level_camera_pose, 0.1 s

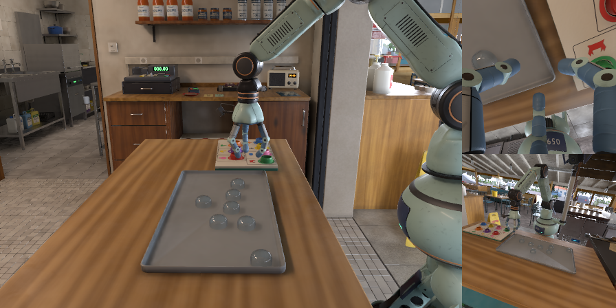R 48 307 1020, 0 100 1, 81 -1 58, 52, tips 0 -34 147, 29 17 147, -29 17 147. Base. Camera 389, 0 30 96, 100 1 0
R512577505500600501581499558052t500500500i500500500m500500500 B500500500

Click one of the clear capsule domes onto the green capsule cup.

R507578490500600500563500578052
